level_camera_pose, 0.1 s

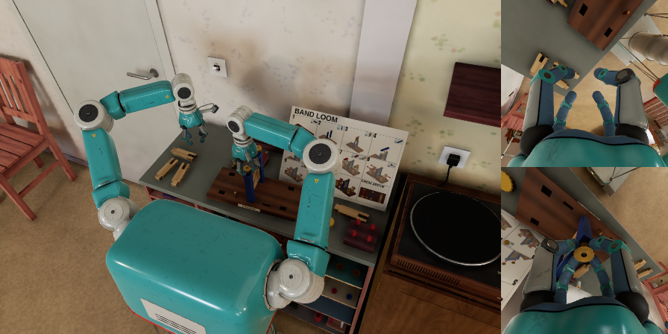R -86 920 880, 0 100 0, -87 0 50, 25, tips 0 -19 123, 18 0 123, 0 19 123, -20 0 123. L -267 867 996, 0 100 0, 85 0 -53, 42, tips 0 27 123, 27 0 123, 0 -28 123, -28 0 123. Base. Camera 1125, -6 72 69, 100 8 0
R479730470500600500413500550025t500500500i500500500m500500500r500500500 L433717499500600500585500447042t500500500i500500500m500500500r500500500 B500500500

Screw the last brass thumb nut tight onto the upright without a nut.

R479730470500600500448500586010t500506498i490500496m500491496r509500496
